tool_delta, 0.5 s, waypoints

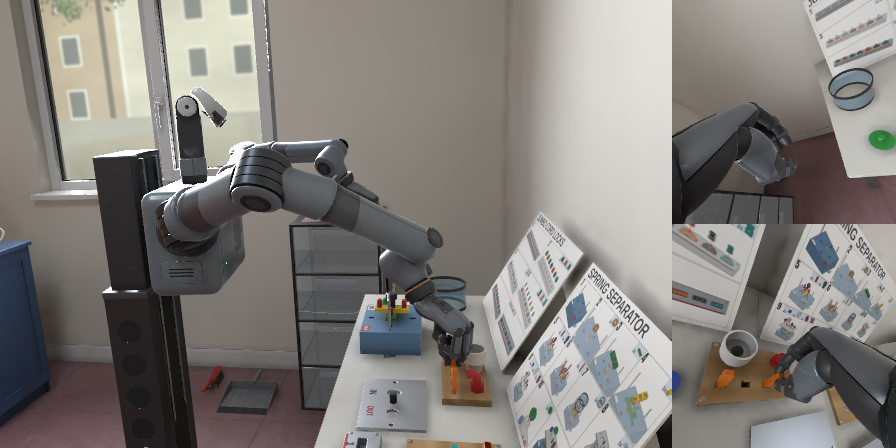R 208 506 992, 0 100 0, 77 0 -63, 0, tips 16 37 123, 24 55 124, 6 44 69, -13 41 61. L 76 360 1622, 0 100 1, -98 0 -22, 21, tips 17 -28 123, 25 -66 125, 6 -66 125, -13 -40 67. Base. Camera 573, -1 22 98, 100 5 0

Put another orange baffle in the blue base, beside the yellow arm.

R510488438t503512496i499489495m500500495r500501497 L500500500500500500501t500500500i500499500m500499500r500500500 B500500500
